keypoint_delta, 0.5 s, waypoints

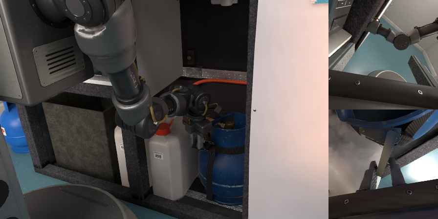R 80 616 1037, 0 98 20, 59 16 -79, 25. L -332 278 1027, 88 20 -43, -32 -40 -86, 110. Camera 889, -3 41 91, 100 7 0

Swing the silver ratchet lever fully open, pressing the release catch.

R517505475488493500468490547 L500500500
